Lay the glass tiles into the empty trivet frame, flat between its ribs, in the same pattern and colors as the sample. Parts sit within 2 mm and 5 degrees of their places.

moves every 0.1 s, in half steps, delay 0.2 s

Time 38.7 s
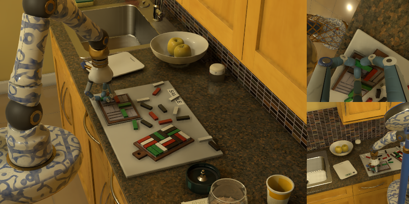C534 R450764651500600500594500535015t500485632i514507632m486507633e416648600

Rt500495501i503502500m498502500
Rt500494501i505504500m495504500
hold
Rt500497500
hold
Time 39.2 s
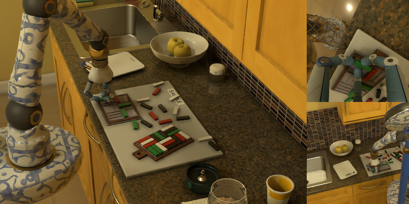C534 R450764651500600500594500535021t500481633i516509632m484509632e416648600

hold
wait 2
R500492500
R502486501500498500500
R512482503500490500500
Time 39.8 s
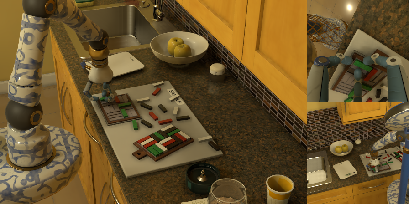C534 R450764651500600500594500535028t500478633i519511632m481511633e416648600

R528482507500482500500
R550484513500476500500
R568488519500470500500
R576496521500468500500
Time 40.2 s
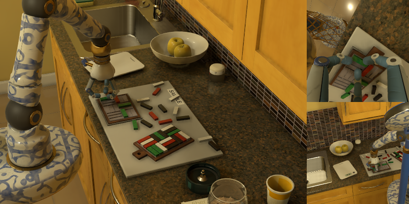C534 R453760652500600500591500541028t500478633i519511632m481511633e416648599

R578500521501468498500
R578500521501468498500e541526529
R576500521500468500500
R576500521500468500500
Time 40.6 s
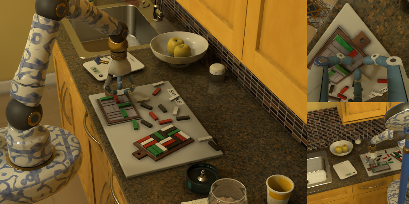C534 R469759656499600500579500562028t500478633i519511632m481511633e425652604

R578500521501468498500
R577506520501468498500
R570510518501468498500
R550512513501474498500
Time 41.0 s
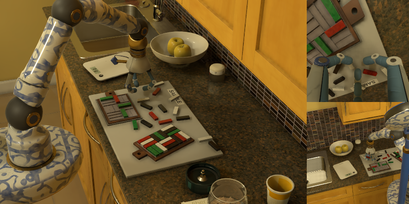C534 R486759661499600500561501579028t500478633i519511632m481511633e436659609

R530512508501482498500
R514506504501490498500
hold
hold
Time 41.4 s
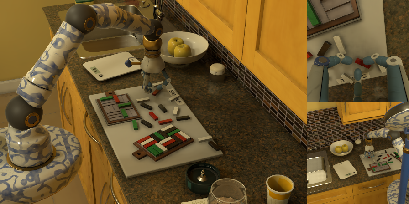C534 R497761665499600500545500590028t500478633i519511632m481511633e444666613

hold
R500500500
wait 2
R503510502
R508518502
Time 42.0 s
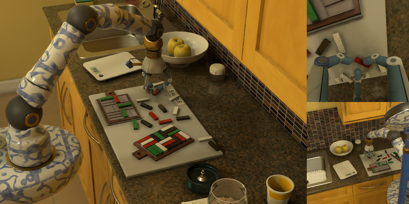C534 R498762665500600500543500590028t500478633i519511632m481511633e444666612

R508520502
R502514501
R500508500
hold
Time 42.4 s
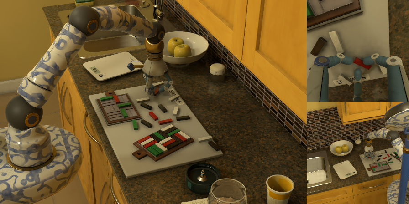C534 R499765665500600500543500590028t500478633i519511632m481511633e446668613

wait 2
Rt500503500i498499500m502499500
Rt500506500i496497500m504497500
hold
Rt500504500i496497500m504497500
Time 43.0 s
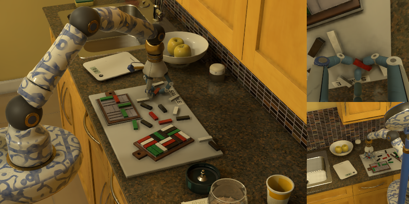C534 R499766665500600500543500590027t500478633i519511632m481511633e446668614

Rt500504500i496498500m505498500
Ri496498500m505498500
Rt500504500i496498500m505498500
Rt500500499i498499498m502499498
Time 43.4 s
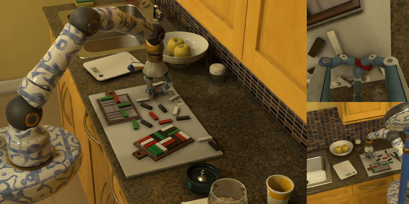C534 R499766665500600500543500590016t500484633i514508633m486508633e446668614

R500498500
R500494500
R497486498500498500500
R489476491500490500500
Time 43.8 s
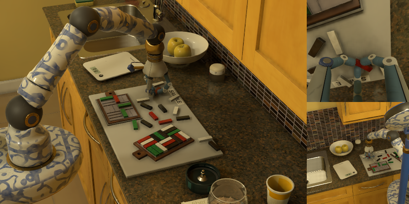C534 R499765665500600500543500590014t500485632i514507633m486507633e446668614

R478470482500482500500
R459470467500474500500
R446476454499470502500
R440486448499468502500
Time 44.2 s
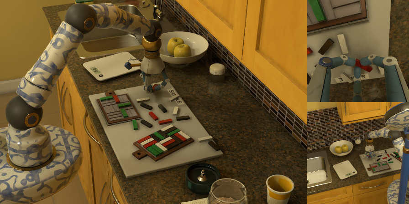C534 R495760662500600501534499594015t500485632i514507632m486507633e443665611

R438496447499466502500
R438498447499466502500
R437498449499466502500
R437500449498468499500
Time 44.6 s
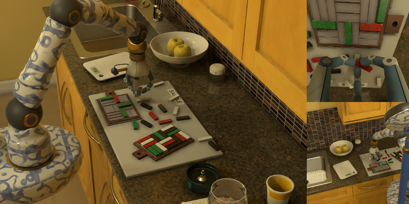C534 R482758651500600501510499600015t500485632i514507632m486507633e435655601

R439500450498468499500
R440502448499466502500
R444506453498468503500
R458508466499474502500
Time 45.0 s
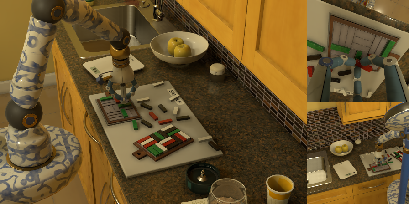C534 R469758640501600500485500599015t500485632i514507632m486507633e424648592

R474506480499480502500
R490504489499490502500
hold
hold
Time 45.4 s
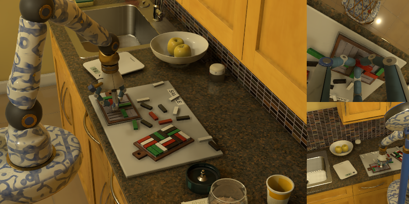C534 R461760633500600500467500594015t500485632i514507632m486507633e417645587

hold
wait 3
R500506500
R499514502
R499516502
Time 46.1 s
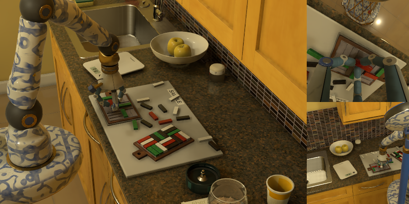C534 R461760633500600500467500594015t500485632i514507632m486507633e417645587

R500512500
hold
hold
R500500500
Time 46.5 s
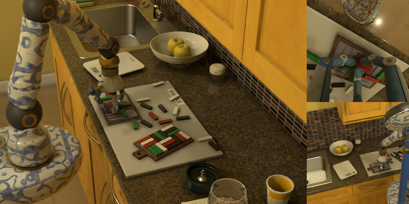C534 R460763633500600500467500594015t500485632i514507632m486507633e419646589

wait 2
Rt500498500i500501499m500501499
Rt500495501i503503500m497503500
Rt500493500i505504500m495504500
Rt500495500
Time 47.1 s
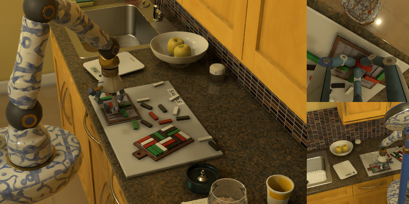C534 R460763633500600500467500594016t500484632i514507632m486507632e419646589

Rt500497500
hold
hold
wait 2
R500494500
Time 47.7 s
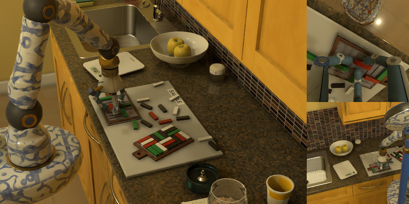C534 R461763633500600500467500594028t500478633i519511632m481511633e419646589

R501486498500498500500
R513484489500492500500
R530486481500484500500
R555488465500478500500
R573492450500476500500
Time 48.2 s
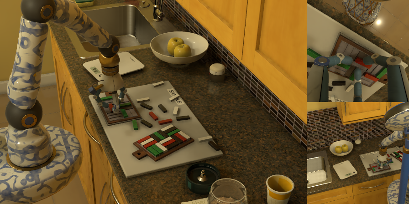C534 R462761632500600500464500593028t500478633i519511632m481511633e418645588

R582496444500474500500
R585500443500472500500
R581506446498472499500
R576510450498474499500
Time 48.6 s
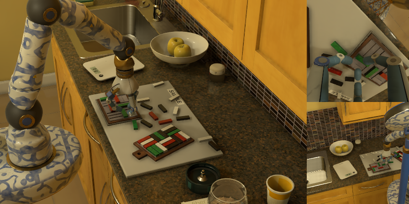C534 R476759623500600501448499585028t500478633i519511632m481511633e423647586

R556512464498478499500
R534512478501482498500
R513506489501490498500
hold
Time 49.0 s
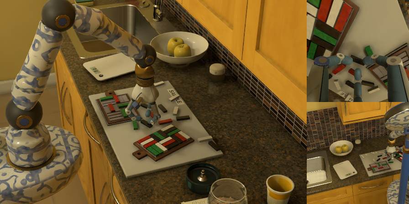C534 R492761612499600500432500574028t500478633i519511632m481511633e433650584

hold
hold
hold
R501510505
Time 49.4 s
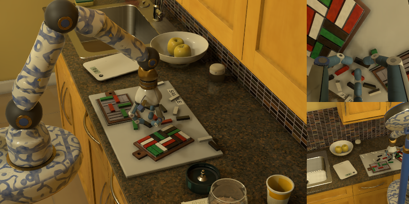C534 R494762611500600500429500571028t500478633i519511632m481511633e435651583

R504518509
R503520506
R501516503
hold
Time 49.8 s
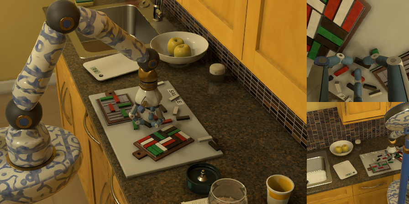C534 R495764612500600500429500571028t500478633i519511632m481511633e436651584

hold
hold
Rt500506500i496498500m504498500
hold
Ri496498500m504498500
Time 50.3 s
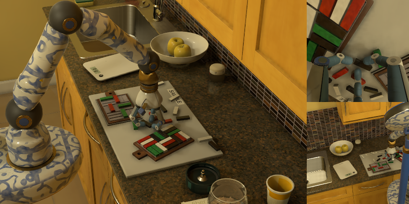C534 R495766612500600500429500571028t500478633i519511632m481511633e437652584

Rt500504500i496498500m504497500
Rt500503500i496498500m504497500
Rt500504500i496497500m504497500
Rt500499499i499499499m501500499
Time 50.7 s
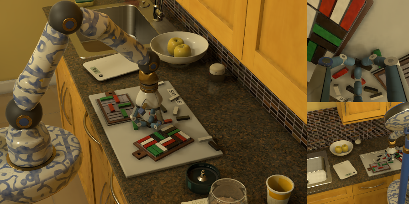C534 R495766612500600500429500571017t500484633i515509632m485509633e437652584

Rt500500499i498499498m503500498
R500498500
R500490500
R494480503500504500500
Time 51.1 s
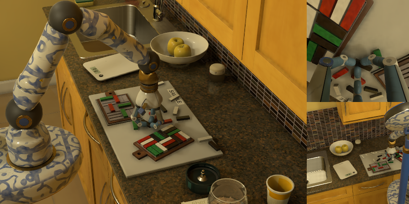C534 R495766612500600500429500571015t500485632i514507633m486507633e437652584

R484472511500514500500
R470472524500524500500
R454474535500532500500
R442482543500536500500
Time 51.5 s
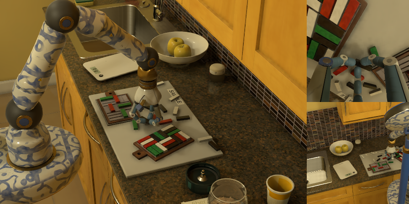C534 R493762613500600500433500574015t500485632i514507633m486507633e434651584

R441496544500536500500
R453506537499532502500
R469508526499526502500
R483506513502518501500
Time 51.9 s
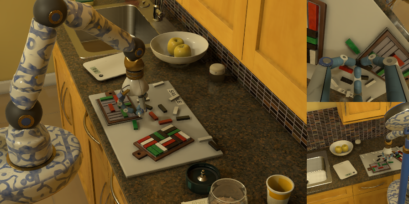C534 R481758622501600500454500589015t500485632i514507633m486507633e426648586

hold
R500500500
hold
hold
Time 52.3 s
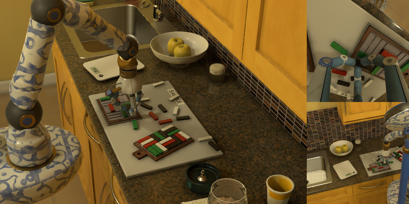C534 R477760625500600500467500594015t500485632i514507633m487507633e425647587

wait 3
R498506499500502500500
R498512499500504500500
R500514500
R500510500
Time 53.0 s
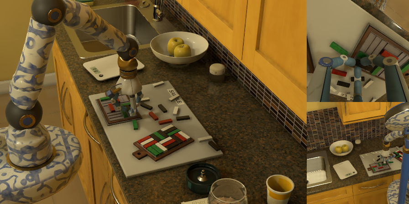C534 R477761625500600500467500595015t500485632i514507633m487507633e425647588

R500506500
hold
hold
hold
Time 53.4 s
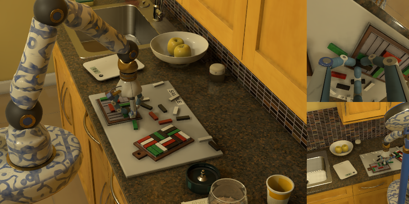C534 R477763626500600500468500595015t500485632i514507633m487507633e426648588

Rt500499500i499500499m501500499
Rt500497500i501501499m499501499
Rt500494501i504503500m496503500
Rt500494500i505503500m495504500
Rm495503500
Rt500498500
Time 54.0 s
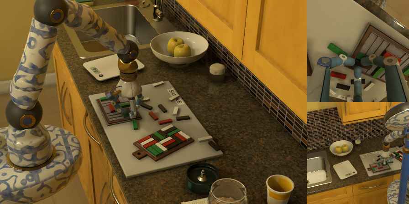C534 R477763626500600500468500595018t500482632i515508632m486508632e426648588

hold
hold
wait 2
R500492500
R500486500
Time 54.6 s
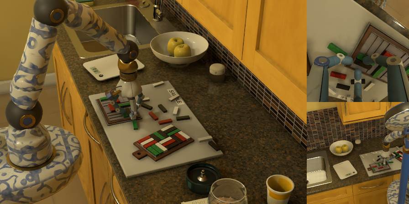C534 R477763626500600500468500595028t500478633i519511632m481511632e426648588

R506484506500490500500
R516486512500480500500
R529492522500472500500
R537494529500466500500
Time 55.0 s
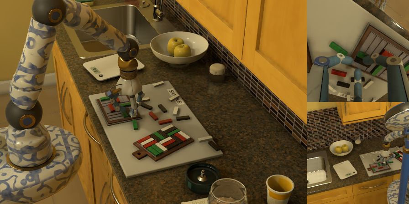C534 R477760626500600500465500594028t500478633i519511632m481511632e426648588

R543496533498464499500
R543500533500464500500
R542506532500462500500
R538510530500464500500
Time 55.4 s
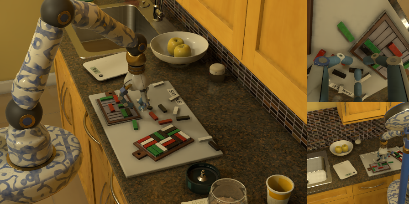C534 R485759632500600500444500583028t500478633i519511632m481511632e432650590

R527512521501472498500
R518512513501478498500
hold
R503502502
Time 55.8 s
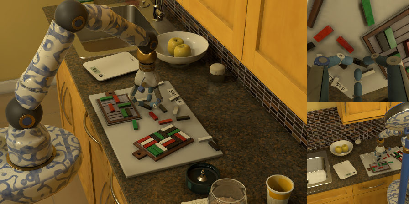C534 R493761638500600500424500565028t500478633i519511632m481511632e440655593

hold
R500500500500498500500
hold
hold
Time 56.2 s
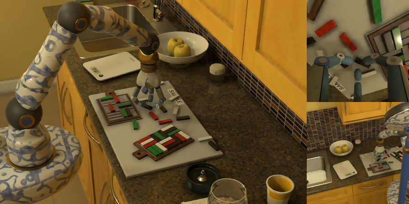C534 R494762639500600500421500561028t500478633i519511632m481511632e441656594

R500508504
R499518509
R500520507
R499514502
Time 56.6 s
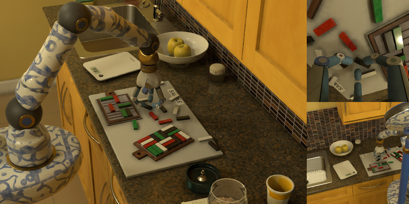C534 R494763640500600500421500561028t500478633i519511632m481511632e442657594

R500506500
R500502500
hold
hold
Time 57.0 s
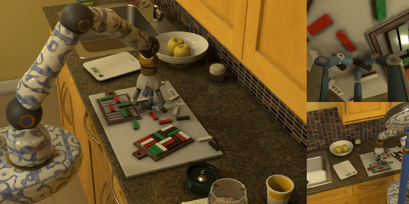C534 R494766640500600500421500561028t500478633i519511632m481511632e443658595

Rt500504500i498499500m502499500
Rt500506500i496498500m504498500
Ri496498500
Rt500504500i496498500m504498500
Rt500503500i496498500m504498500
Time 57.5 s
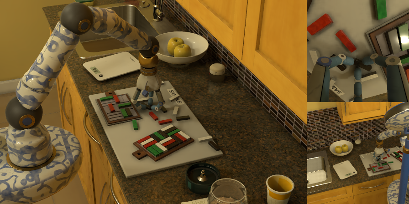C534 R494766640500600500421500561022t500482633i517509632m483510632e443658595

Rt500504500i496498500m504497500
Rt500504500i496498500m504497500
Rt500500499i498499499m501499499
Ri498499498m502500498
